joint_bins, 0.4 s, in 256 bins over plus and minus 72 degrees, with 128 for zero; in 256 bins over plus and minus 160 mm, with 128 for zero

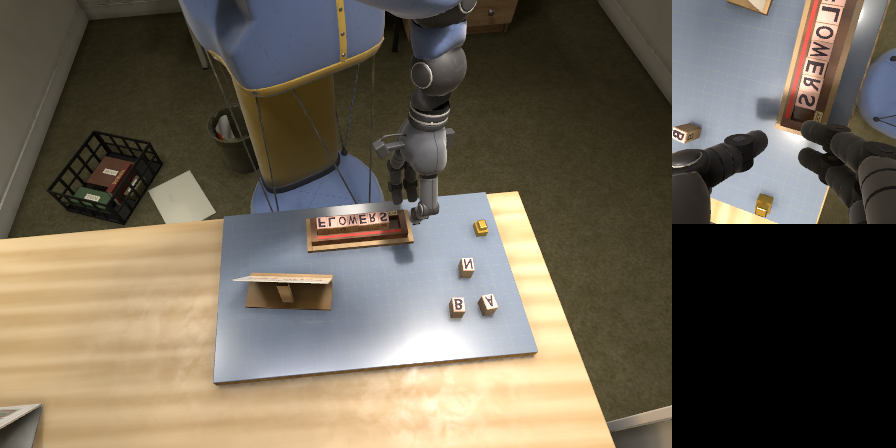R joints 127 14 -123 126 -62 10 28, 603 -35 921, 15 -14 -98, -96 21 -18, 32, tips 0 -28 177, 15 26 178, -15 26 178. Torso joints 593. Camera 944 -336 1572, -48 21 -85, 46 89 -4

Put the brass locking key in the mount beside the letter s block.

118 146 132 135 149 95 139 54 128 128 128 128 128 128 128 128 128 128
